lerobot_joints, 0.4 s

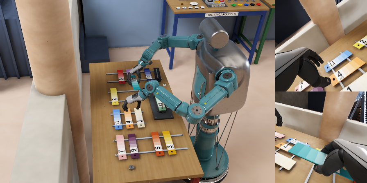R joints 76 43 -72 106 53 -56 76, 565 -95 127, 1 50 -87, 100 -1 0, 23, tips 15 28 123, 21 66 125, 4 66 124. L joints 78 38 -61 91 53 -75 49, 620 184 154, 0 -16 -99, -100 1 0, 50, tips 15 -14 124, 21 -79 125, 4 -79 125. Torso joints 295. Base. Camera 822 1532 1333, -13 -78 -61, -99 15 2
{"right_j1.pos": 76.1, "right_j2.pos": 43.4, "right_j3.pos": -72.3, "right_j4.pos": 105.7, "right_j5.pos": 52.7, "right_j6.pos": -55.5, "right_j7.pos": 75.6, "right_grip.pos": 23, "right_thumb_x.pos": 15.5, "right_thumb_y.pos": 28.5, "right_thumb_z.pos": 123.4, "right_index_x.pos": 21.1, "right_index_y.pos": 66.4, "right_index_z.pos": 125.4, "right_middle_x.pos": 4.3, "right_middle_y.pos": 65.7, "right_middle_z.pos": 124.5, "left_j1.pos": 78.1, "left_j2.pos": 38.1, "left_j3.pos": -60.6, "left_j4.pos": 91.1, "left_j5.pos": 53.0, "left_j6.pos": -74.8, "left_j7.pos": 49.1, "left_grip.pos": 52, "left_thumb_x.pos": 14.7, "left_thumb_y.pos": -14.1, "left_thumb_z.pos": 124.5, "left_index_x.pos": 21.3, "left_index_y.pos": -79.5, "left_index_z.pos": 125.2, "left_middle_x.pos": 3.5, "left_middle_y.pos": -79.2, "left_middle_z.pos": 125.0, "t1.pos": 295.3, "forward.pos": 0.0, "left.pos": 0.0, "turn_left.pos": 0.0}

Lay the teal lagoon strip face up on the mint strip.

{"right_j1.pos": 78.9, "right_j2.pos": 39.8, "right_j3.pos": -77.8, "right_j4.pos": 101.0, "right_j5.pos": 48.7, "right_j6.pos": -61.4, "right_j7.pos": 72.2, "right_grip.pos": 8, "right_thumb_x.pos": 15.8, "right_thumb_y.pos": 31.5, "right_thumb_z.pos": 122.8, "right_index_x.pos": 20.9, "right_index_y.pos": 62.2, "right_index_z.pos": 124.7, "right_middle_x.pos": 4.3, "right_middle_y.pos": 65.6, "right_middle_z.pos": 124.5, "left_j1.pos": 80.7, "left_j2.pos": 35.1, "left_j3.pos": -64.5, "left_j4.pos": 87.5, "left_j5.pos": 48.3, "left_j6.pos": -78.6, "left_j7.pos": 46.2, "left_grip.pos": 52, "left_thumb_x.pos": 14.8, "left_thumb_y.pos": -13.8, "left_thumb_z.pos": 124.5, "left_index_x.pos": 21.3, "left_index_y.pos": -79.5, "left_index_z.pos": 125.2, "left_middle_x.pos": 3.6, "left_middle_y.pos": -79.3, "left_middle_z.pos": 125.0, "t1.pos": 295.6, "forward.pos": 0.0, "left.pos": 0.0, "turn_left.pos": 0.0}
